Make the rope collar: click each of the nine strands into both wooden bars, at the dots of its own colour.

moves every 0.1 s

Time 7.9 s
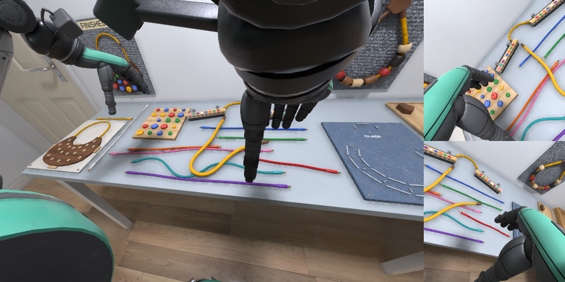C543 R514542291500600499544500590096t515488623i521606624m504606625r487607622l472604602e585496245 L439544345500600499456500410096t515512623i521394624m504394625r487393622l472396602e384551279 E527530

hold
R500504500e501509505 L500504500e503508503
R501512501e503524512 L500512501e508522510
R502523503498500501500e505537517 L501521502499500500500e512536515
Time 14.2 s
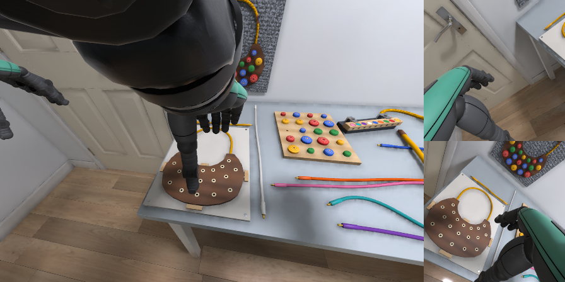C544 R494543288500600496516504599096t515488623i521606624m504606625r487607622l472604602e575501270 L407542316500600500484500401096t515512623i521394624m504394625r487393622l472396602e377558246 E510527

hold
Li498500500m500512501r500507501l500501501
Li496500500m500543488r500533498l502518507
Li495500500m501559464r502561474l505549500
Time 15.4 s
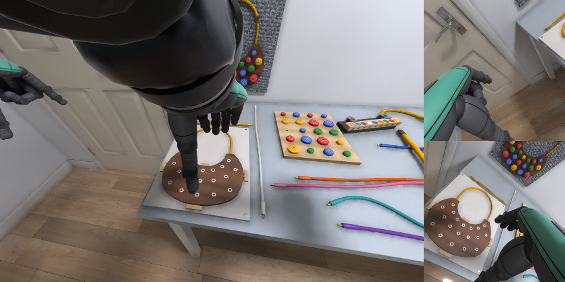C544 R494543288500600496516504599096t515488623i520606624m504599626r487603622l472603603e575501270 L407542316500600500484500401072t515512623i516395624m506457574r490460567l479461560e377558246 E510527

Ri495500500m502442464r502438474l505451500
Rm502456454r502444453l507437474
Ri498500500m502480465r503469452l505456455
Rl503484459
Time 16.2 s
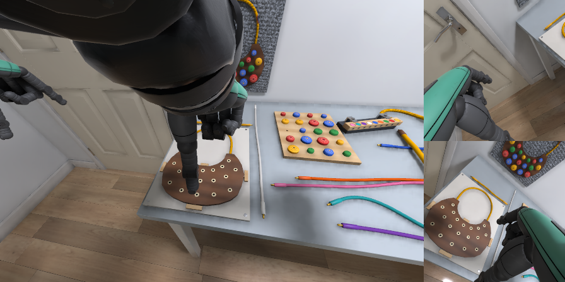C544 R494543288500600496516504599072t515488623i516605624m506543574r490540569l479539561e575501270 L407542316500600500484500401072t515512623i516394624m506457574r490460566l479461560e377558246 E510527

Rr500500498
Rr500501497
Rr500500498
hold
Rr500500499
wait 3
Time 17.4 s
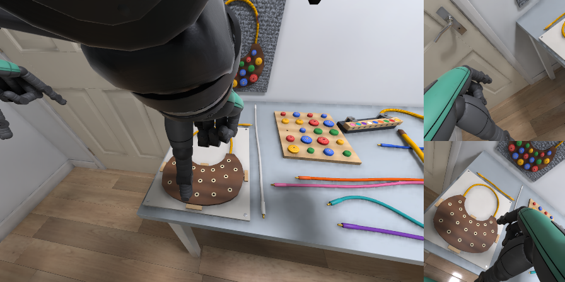C544 R491546286493599489516512598072t515488623i516605624m506543574r490540566l479539560e576502271 L407541316500600500484500401072t515512623i516394624m506457574r490460566l479461560e378559247 E510527

R482516483483502514500e504513505
R478516477479503518500e506520507
R474514472474506521500e506522507
R471511468469508524500e508525506
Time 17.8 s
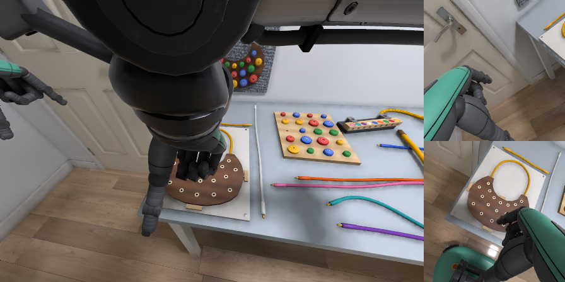C544 R481552275468586460515546588072t515488623i516605624m506543574r490540566l479539560e577509273 L407542316500600500484500401072t515512623i516394624m506457574r490460566l479461560e378559248 E510527

R467504465464511526500e509528506
R465494465460515527500e510530505
R465484467454519527500e511534504
R466473475448522527500e510538503
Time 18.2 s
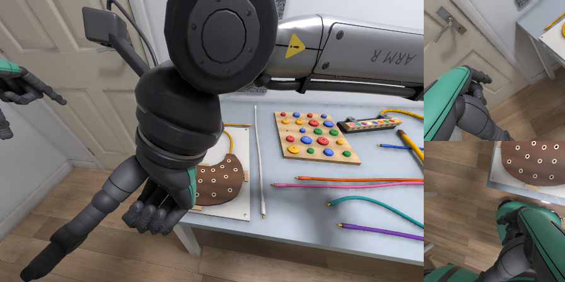C544 R466547260432535436505589545072t515488623i516606624m506543574r490540566l479539560e581520275 L407542316500600500484500401072t515512623i516394624m506457574r490460566l479461560e378559248 E510527

R469464486443524526500e511542501
R474458502438527524500e511543498
R480454519434529522500e511542495
R487456538430530519500e510541493
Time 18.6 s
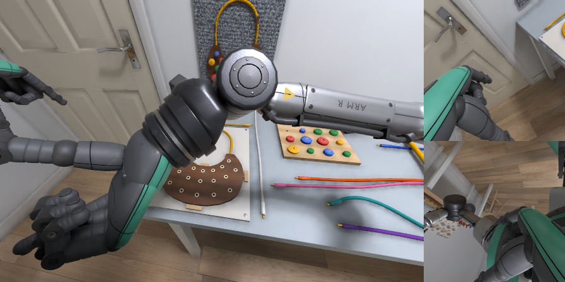C544 R455527264412464469476590464072t515488623i516606624m506543574r490540566l479539560e584536275 L407542316500600500484500401072t515512623i516394624m506457574r490460566l479461560e378559248 E510527

R496460555428529517500e509536492
R504466568429528516500e509527492
R511474573432526514500e508517493
R518483576435525512500
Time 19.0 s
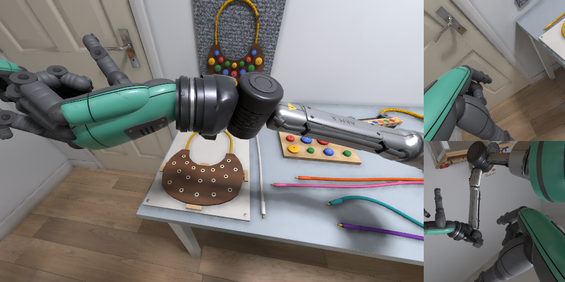C544 R457514294423456546441521422072t515488623i516606624m506543574r490540566l479539560e588546272 L407541316500600500484500401072t515512623i516394624m506457574r490460566l479461560e378559247 E510527

R525495578436526510500
R533510581437527509500
R543523580439529508500e510497494
R551533575442531508500e511497494
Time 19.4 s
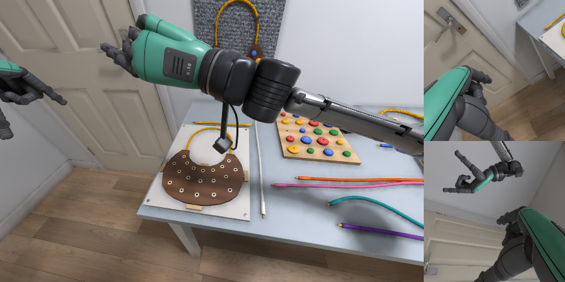C544 R472521327452510587418458460072t515488623i516606624m506543574r490540566l479539560e592545270 L407542316500600500484500401072t515512623i516394624m506457574r490460566l479461560e378559248 E510527

R558540564446532507500
R561541550450533507500
R562541536453532507500e511492493
R560540522456530507500e510491494
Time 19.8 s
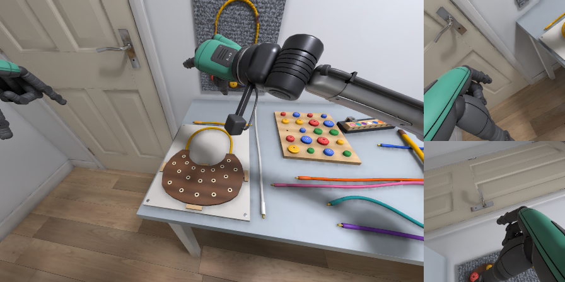C544 R497541346485566574422447532072t515488623i516606624m506543574r490540566l479539560e596544268 L407541316500600500484500401072t515512623i516394624m506457574r490460566l479461560e378559248 E510527

R557537512459529507500e509491494
R551534502463527506500e508493495
R544527495467524505500e507493495
R539523489471522504500e506494496
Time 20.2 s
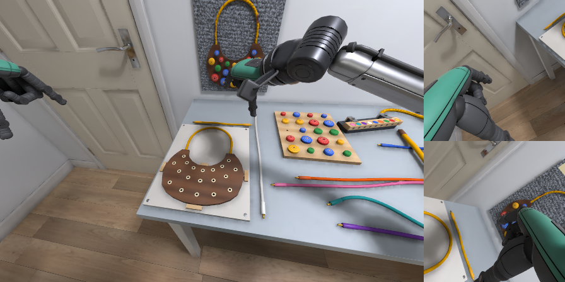C544 R517555345498594535445470578072t515488623i516606624m506543574r490540566l479539560e600541265 L407541316500600500484500401072t515512623i516394624m506457574r490460566l479461560e378559248 E510527

R533517487475519503500e505494496
R528514486479516502500
R522510487482513501500
R517508489486510501500
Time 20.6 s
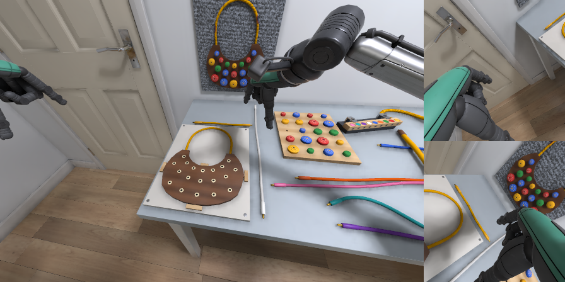C544 R528561339500600507465493593072t515488623i516606624m506543574r490540566l479539560e602539263 L407542316500600500484500401072t515512623i516394624m506457574r490460566l479461560e378559248 E510527

R512505492490507500500
R507502495494504500500
hold
R500499499
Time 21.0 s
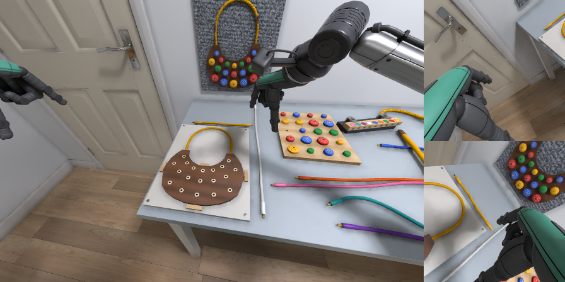C544 R530562337500600500470500595072t515488623i516606624m506543574r490540566l479539560e602539263 L407542316500600500484500401072t515512623i516394624m506457574r490460566l479461560e378559248 E510527

hold
hold
R500501501t500504501i500496501 L505502503500501500500t500496501i500504501
R500502503t500510501i500491501 L511505507500502500500t500490501i500509501
R499505506t500511501i500489501 L520509513500503500500t500489501i500511501e495488496
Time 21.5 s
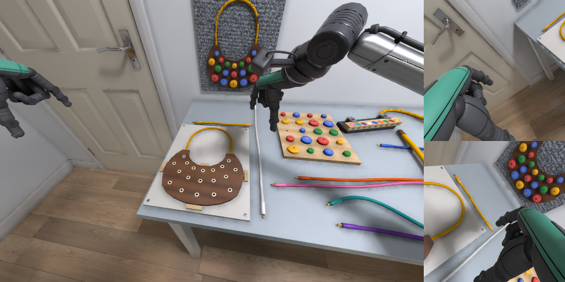C544 R530562337500600500469500595061t515495624i516598625m506543574r490540566l479539560e602539263 L409543318500600499482500402061t515505624i516402625m506457574r490460566l479461560e378559248 E510527

R499507508t500512500i500487497 L528513519500504500500t500488500i500513497
R499508509t500510495i499487489 L534516523500506500500t500490495i499513489
R499509510t500512488i500486483 L537517525501506500500t500488488i500514483
R499508510t501512483i501489486 L537516525501506500500t501488483i501511486
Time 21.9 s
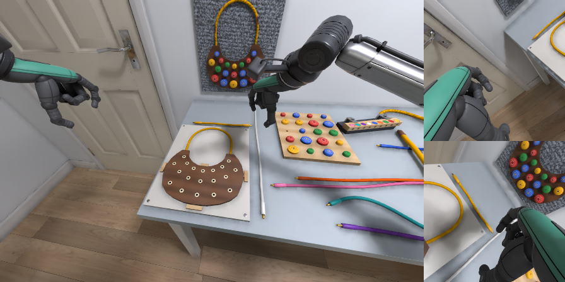C544 R530566341500600500469500595037t516510617i515580612m506543574r490540566l479539560e600540265 L423550327499600499474499403037t516490617i515420612m506457574r490460566l479461560e375550248 E510527

R498508509t501509487i502490493 L535516523501506499500t501491487i502510493
R498506509t501511492i502490498 L531515521501505499500t501489492i502510498e496422491
R499506508t501510498i501495500 L529515520501505499500t500490498i500505500e506414495
R500506508500501500500t500504500 L530516520500505499500t500496500e515431508
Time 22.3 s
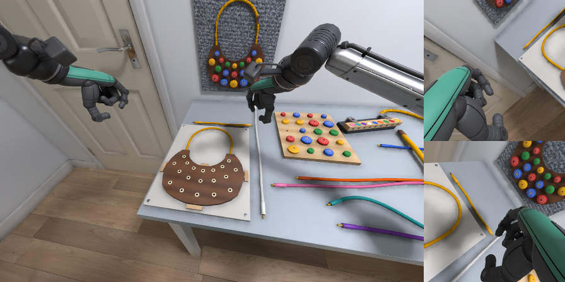C544 R529569345500600500469500595019t517523607i517570608m506543574r490540566l479539560e598541266 L435556336499600499467499406019t517478607i517430608m506457574r490460566l479461560e374520246 E510527

R499507509t499501499i500496498m500500499r500500499l500500499 L534518523501505499500t499499499i500504498m500500499r500500499l500500499e521453522
R498508511t500497500i500498500m500501500r499500500 L537521525501506499500t500503500i500502500m500499500r500501500
R498508511t500501499m500500501 L539522526501507499500t500499499i500501500r500500501
R499508510i500499500m500500501 L539521525501507499500i500501500m500500501r500500501
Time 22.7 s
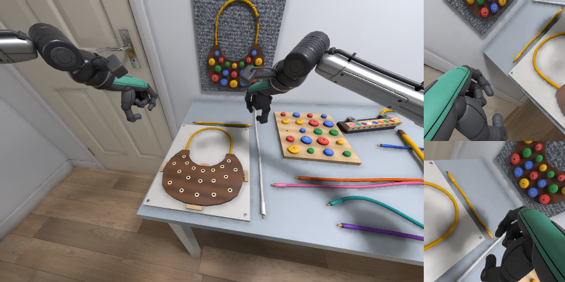C544 R528572349500600500470500595019t517522606i517568608m506543574r490540566l478539559e596542268 L449564345499600499459499409019t516478606i517432608m506456574r490460566l478461559e384503257 E510527

R499507509t500508498i501493497m500500498r500501498l501501498 L539521525501506499500t501492498i501507497m500500498r500499498l500500498
R499508510t500502500i499500500m501500500r501500500l501500500 L539522525501506499500t500498500i500501500m500500501r500500499l500500501
R498508510t500501501i499502501m500500501 L538522525501506499500t501495499i501503499m500500499r500500499l501500500
R498509510i499504502 L537521524501506499500t500501501i499496502m500500501r500500501l501500501
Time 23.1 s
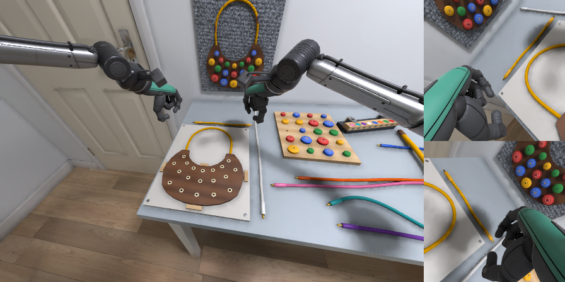C544 R528575353500600500470500595015t517526606i517567607m506543574r490540565l479539559e593544269 L464573355499600499452499412012t517473605i518435606m506456573r490460565l479461559e398498272 E510527

R499509509l500500501 L534519522501506499500
R499510508 L531517519500505499500m500500501e521516527
R499511507e497501502 L526515516500504499500e514521523
R499511506 L521513514501503499500e511521519
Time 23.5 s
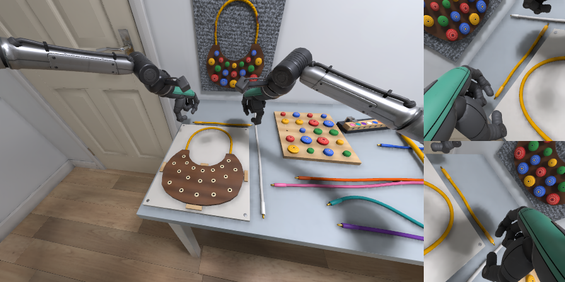C544 R528580356500600500470500595016t517525607i517568608m506543575r491540566l479539560e591545270 L475580363500600499446499416015t517474606i517432608m506456574r490460566l479461559e407503283 E510527

R499508504 L515509510e507515512
R499505502 L510505506501501500500e505509507
Le502506504
L501500501
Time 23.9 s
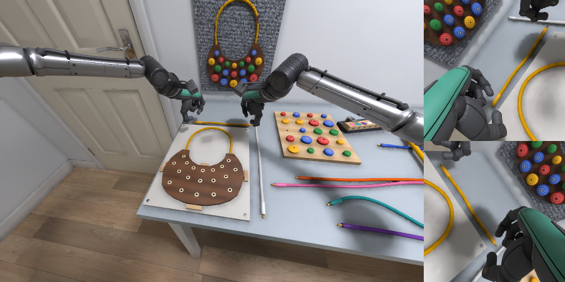C544 R527582357500600500470500595016t517525607i517568608m506543575r491540566l479539560e590545271 L479582365500600500445500416015t517474606i517432608m506456574r490460566l479461559e409508287 E510527

hold
hold
hold
L499498494
L497496486
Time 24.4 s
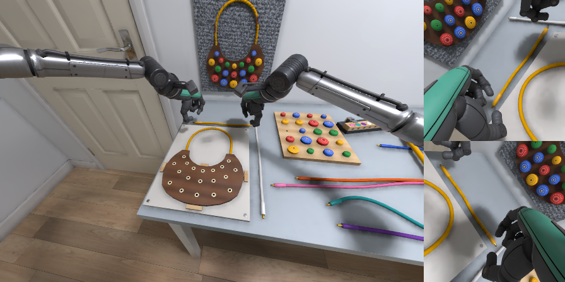C544 R527582357500600500470500595016t517525607i517568608m506543575r491540566l479539560e590545271 L479582365500600500445500416015t517474606i517432608m506456574r490460566l479461559e409508286 E510527

L494492473
L491489462
L489487452
L488486446
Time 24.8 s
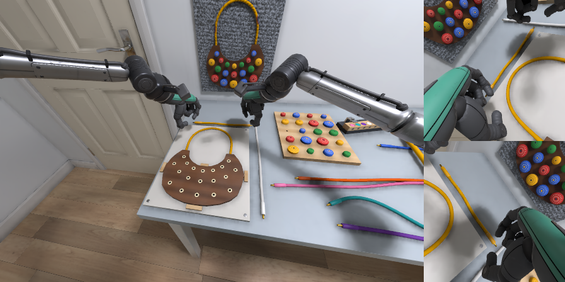C544 R527582357500600500470500595016t517525607i517568608m506543575r491540566l479539560e590545271 L476579351500600501445501416015t517474606i517432608m506456574r490460566l479461559e400504278 E510527

L488485443
L488485444
L489486448
L490488454
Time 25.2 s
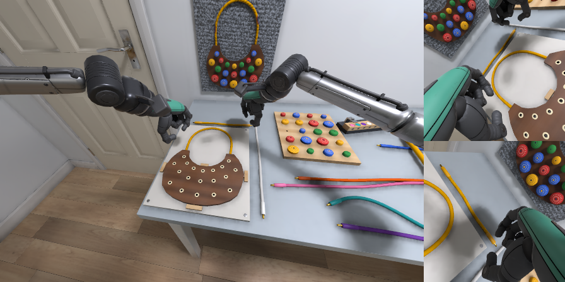C544 R527582357500600500470500595016t517525607i517568608m506543575r491540566l479539560e590545271 L471573329501600501445501416015t517474606i517432608m506456574r490460566l479461559e387506264 E510527

L492491466
L495495478
L497498490
hold
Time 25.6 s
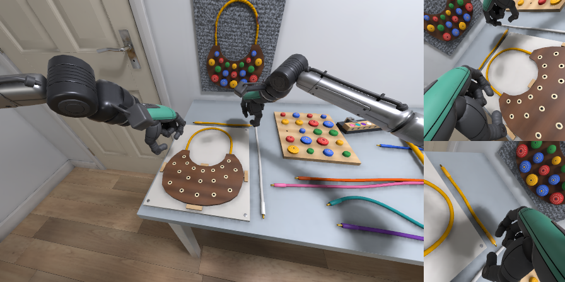C544 R527582357500600500470500595016t517525607i517568608m506543575r491540566l479539560e591545271 L469570319501600500445501416015t517474606i517432608m506456574r490460566l479461559e381511258 E510527

hold
hold
L500499500
L497498502500499500500
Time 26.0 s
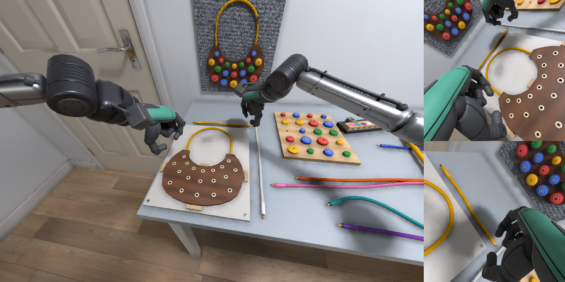C544 R527582357500600500470500595016t517525607i517568608m506543575r491540566l479539560e590545271 L469570319500600500445500416015t517474606i517432608m506456574r490460566l479461559e381511258 E510527

L492497506501497500500
L486496511502495499500
L480495516502494498500e493508490
L474494519502492498500e492509488
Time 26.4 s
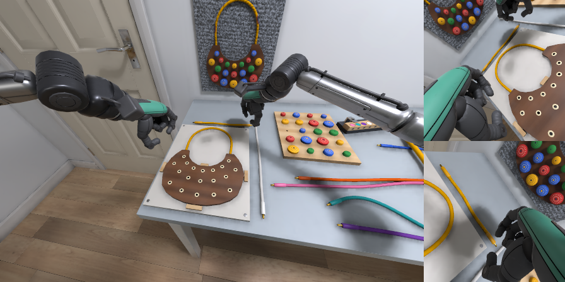C544 R527582357500600500470500595016t517525607i517568608m506543575r491540566l479539560e590545271 L463568324502600502451503413015t517474606i517432608m506456574r490460566l479461559e379513255 E510527

L469493521502491497500e491512486
L465493522502489497500e490517486
L463496523502489496500e490522487
L462499523502489495500e491525487
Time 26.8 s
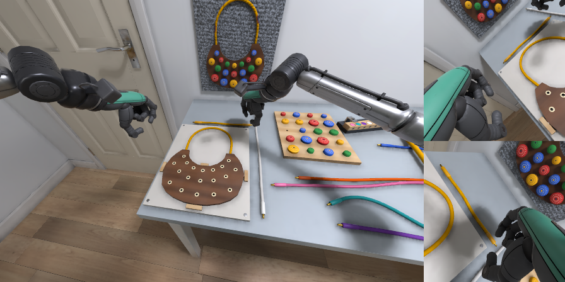C544 R527582357500600500470500595016t517525607i517568608m506543575r491540566l479539560e591545271 L449566333507600505465507407015t517474606i517432608m506456574r490460566l479461559e375520250 E510527

L463502523501489494500e492528489
L466506521500490494500e495533495
L471511520499492494500e498534497
Re500501500 L479516519498494493500e501535503
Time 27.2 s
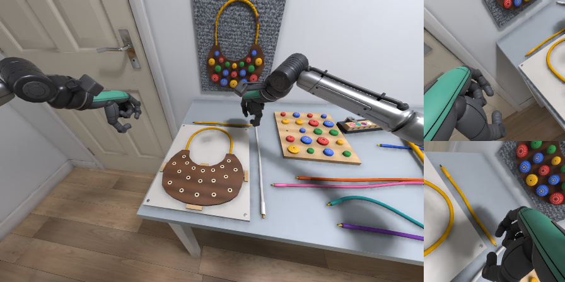C544 R527582357500600500470500595016t517525607i517568608m506543575r491540566l479539560e591545271 L436570342515599506477510403015t517474606i517432608m506456574r490460566l479461559e373533247 E510527

L489519520498496493500e505536510
L501519521498498494500e509536517
L510522520497501495500e512533521
L520521520497504497500e516529526
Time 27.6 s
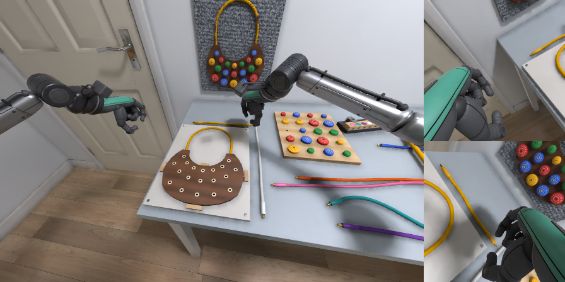C544 R527582357500600500470500595016t517525607i517568608m506543575r491540566l479539560e591545271 L438578350524597502479507402015t517474606i517432608m506456574r490460566l479461559e376547252 E510527

L529518520498506498500e519523530
L536515519498508500500e521517532
L541512517499509502500e523512534
L543507516500510503500e525506534
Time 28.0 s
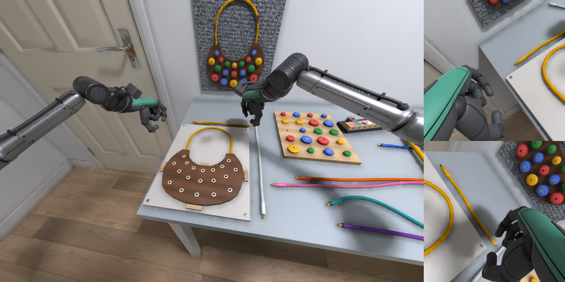C544 R527582357500600500470500595016t517525607i517568608m506543575r491540566l479539560e590545271 L453584357523597497468504405015t517474606i517432608m506456574r490460566l479461559e385555265 E510527

L543504514501510505500e525501532
L541500512502510506500e524495530
L538499510502510508500e524492528
L533497509502509508500e522490525
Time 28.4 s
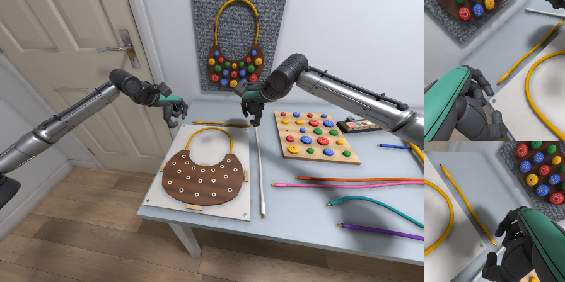C544 R527582357500600500470500595016t517525607i517568608m506543575r491540566l479539560e590546271 L468585362513599495454502411015t517474606i517432608m506456574r490460566l479461559e395554278 E510527

L529495508503508508500e520489521
L524495506503506507500e517489517
L519494505503505506500e514490513
L514496504503504505500e511492510
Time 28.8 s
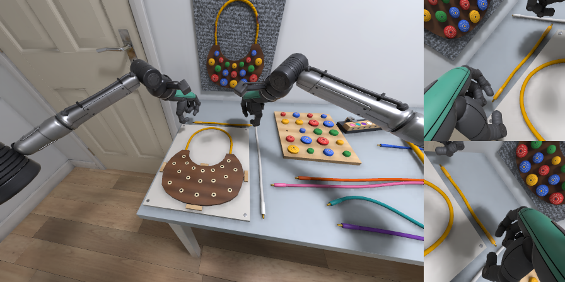C544 R527582357500600500470500595016t517525607i517568608m506543575r491540566l479539560e590545271 L477583365503600498447500415015t517474606i517432608m506456574r490460566l479461559e402550286 E510527

L509497503502503504500e507494507
L505498501
hold
hold
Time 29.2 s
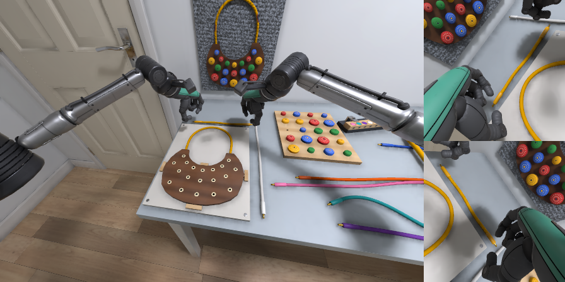C544 R527582357500600500470500595016t517525607i517568608m506543575r491540566l479539560e590545271 L479582365500600500445500417015t517474606i517432608m506456574r490460566l479461559e404548288 E510527

L500499500
hold
hold
R500501501t500494500i500506500 L501500501t499506501i499494500
R499501504t499489502i499511502 L502500503501500500500t498512503i498489502
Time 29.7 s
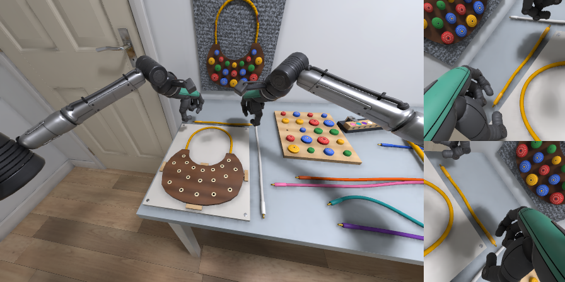C544 R527582357500600500470500595020t517522607i517571608m506543575r491540566l479539560e590545271 L479582365500600500445500416020t516477607i517429608m506456574r490460566l479461559e405548288 E510527

R498502508501499500500t497485510i498516510 L504501507502500500500t497516510i498484510
R497503513502499501500t499485514i499511513 L506503511502500499500t499515514i499489513
R497504517503499501500t499491511 L508504514502500498500t499509511
R496504519503500501500i500504505 L509505516503500498500i500496505
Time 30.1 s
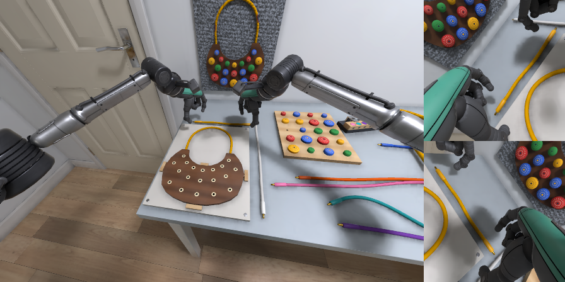C544 R526583363499600502469497595043t515506621i516585621m506543575r491540566l479539560e587546273 L482583370502600502445503417044t514494621i515415621m506456574r490460566l479461559e407548289 E510527

R495504519503500501500t499500501 L509504516t500500501
R495504518503499501500t500500501 L509504516503500499500t500500501
R496505518504499501500t501499500 L509504516503499498500t501501500
R496505518504499501500t501499500 L509505515503499498500
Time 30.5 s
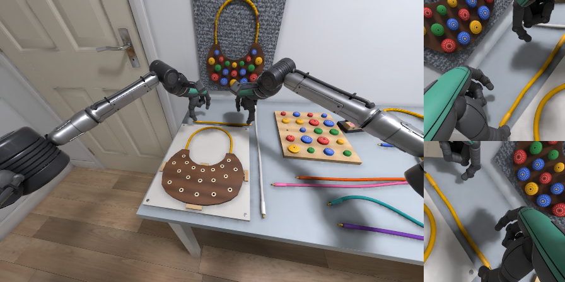C544 R524585371497600506468493595045t515506621i515588623m506543575r491540566l479539560e582547275 L486585377504600506446507416045t515494622i515412622m506456574r490460566l479461559e413550292 E510527

R496507516t500499500 L508507514t500501500
R497510513502500500500 L506511511502500499500
R498514508502500500500 L504514507502500499500t499500500
R499515503 L501515503t499500500
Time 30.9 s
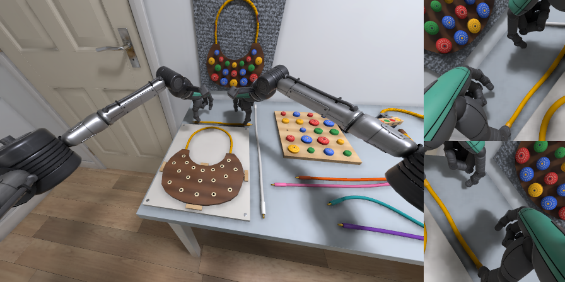C544 R523590376497600509468491594046t515505622i515589623m506543575r491540566l479539560e577548277 L488590381505600508446510417046t514495622i515412622m506456574r490460566l479461559e417552293 E510527

R500513502e499502499 L501512502
R501509503 L501509503
R501505507 L501505507
R502506512t500501500 L501503512
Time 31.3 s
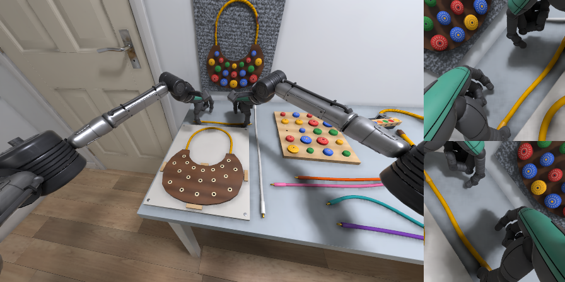C544 R523592378497600509468491594047t516504622i515588623m506543575r491540566l479539560e575549278 L488593384505599509446510417046t514495622i515412622m506456574r490460566l479461559e419553294 E510527

R502506516 L501503516
R503506517 L502503517t499499500
R503504514 L501502514
R502503510t498503499i500499499 L501500510t500499499i500501499
